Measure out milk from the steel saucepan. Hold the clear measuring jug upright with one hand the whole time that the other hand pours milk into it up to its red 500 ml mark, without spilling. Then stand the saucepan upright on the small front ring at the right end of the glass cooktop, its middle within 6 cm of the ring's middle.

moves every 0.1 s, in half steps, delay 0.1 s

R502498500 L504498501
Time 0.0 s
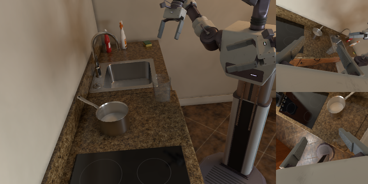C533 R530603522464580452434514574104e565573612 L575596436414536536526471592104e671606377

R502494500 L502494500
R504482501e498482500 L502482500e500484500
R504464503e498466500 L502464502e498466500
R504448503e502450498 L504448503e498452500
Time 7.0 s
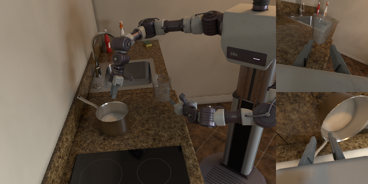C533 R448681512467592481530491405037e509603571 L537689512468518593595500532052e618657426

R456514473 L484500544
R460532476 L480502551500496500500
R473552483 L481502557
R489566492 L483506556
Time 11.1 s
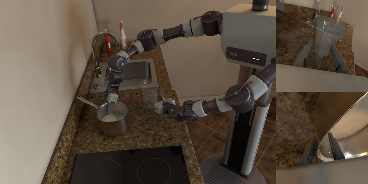C533 R438704507467592481530491405037e507615557 L507692520451517585587500550052e599647443

L504498501
hold
R504498501500500500463 L504498501500500500460
L504498501500500500460
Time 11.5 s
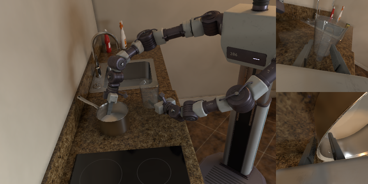C533 R438704507467592481530491405037e507615557 L507692520451517585587500550052e599647443

L504496501500500500460
L504496501500500500460
R504496501 L504496499500500500466
L504498499
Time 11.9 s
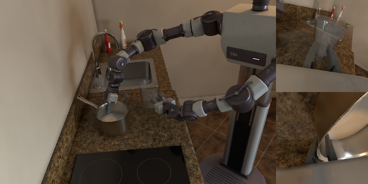C533 R438704507467593481530492405010e507615557 L507692520451517585587500550022e599647443

hold
hold
hold
R504490501
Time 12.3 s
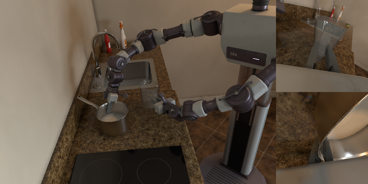C533 R438704507467593481530491405008e507615557 L507692520451517585587500550021e599647443

R504480501
R502464500
R504450499
R508436489496492501500
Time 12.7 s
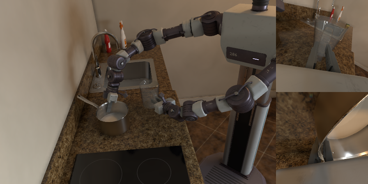C533 R438702508466593484530495405008e506613557 L506692520451517586587500549021e599647443

R513424484496484501500e493464507
R516422483500478502500
R517426475500474502500
R520432471500470502500
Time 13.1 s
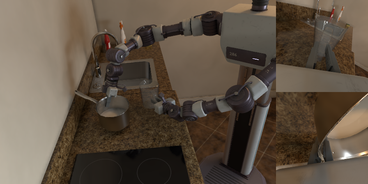C533 R439690505467593483541497409008e506607559 L506692520451517585587500550021e599647443

R520432471502468502500
R522434472502470502500
R524434472502470502500
R526434470499470504500
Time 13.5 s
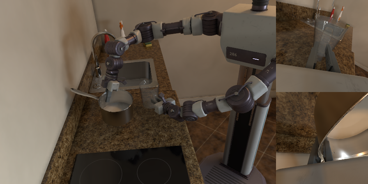C533 R442679499468593480560503420008e505602559 L506692520451517586587500550021e599647443

R526434470499468504500
R528434471501468504500
R528434471502468502500
R533434467500468502500
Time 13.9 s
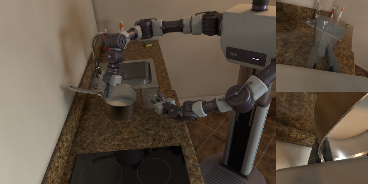C533 R446667494469592476576509435008e505598558 L506692520451517585587500550021e599647443

R532436471500470502500
R531440477501470504500e499476496
R529446485501468504500e501470504
R527456499499468504500e505474519
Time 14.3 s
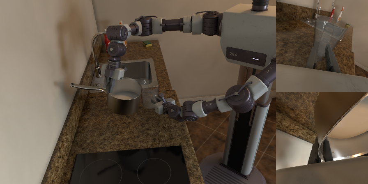C533 R450658489470591473586514451008e504594558 L506692520451517586587500550021e599647443

R524466515499470504500e507482526
R521474526499470504500
R520480532499468504500
R520480532499468504500
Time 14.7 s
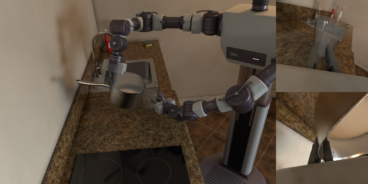C533 R454652491471590467594520474008e507591566 L506692520451517585587500550021e599647443

R522480533499468504500
R524480533499470504500
R524480533499470504500
R526482535499470504500
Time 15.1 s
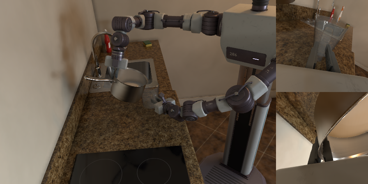C533 R456650498474588461596527495008e510591575 L506692520451517585587500550021e599647443

R526482537499468504500
R527482540497470504500
R527482540497470504500
R526482535498472502500
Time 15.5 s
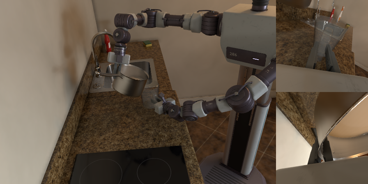C533 R460648505478586455593532516008e515592585 L506692520451517585587500550021e599647443

R524484533500474502500
R521486526500480502500
R520486522500484500500
R515488517500490498500
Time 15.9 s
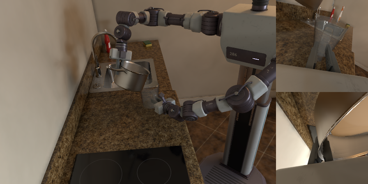C533 R463647510482584450588537530008e519592590 L506692520451517585587500550021e599647443

R512490510501494496500
hold
hold
R507492503503500494500
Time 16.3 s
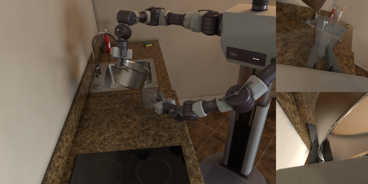C533 R464646512483584448586538534008e520592591 L506692520451517585587500550021e599647443

R507492503
R508492501503500494500
hold
R508492501503500494500
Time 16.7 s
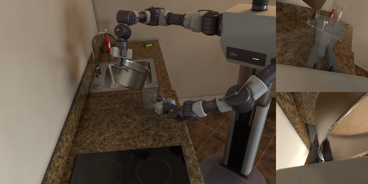C533 R464646512484585449587537534008e519592590 L506692520451517585587500550021e599647443

hold
hold
hold
hold
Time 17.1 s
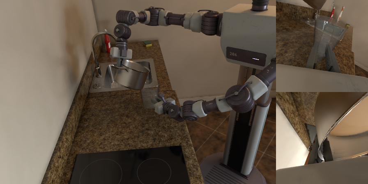C533 R464646512485585449587536534008e519592590 L506692520451517585587500550021e599647443

hold
R507488503500500502500
R508482501494500511500
R511470504488500520500
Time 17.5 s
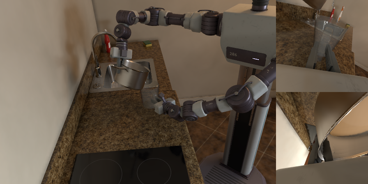C533 R464646512482584448586539534008e521592593 L506692520451517586587500550021e599647443

R517462509487500526500
R520468512487500528500
R524478513486500530500
R526482513484498530500
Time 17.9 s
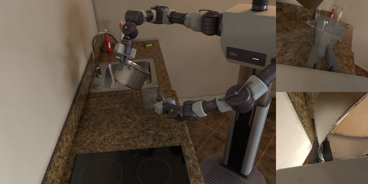C533 R466642513466572440576559528008e532593605 L506692520451517585587500550021e599647443

R528480513487498528500e564512551
R522482510490500519500 Le494498509
R517488507497500507500e521508516 Le495492513
R510486502498500502500
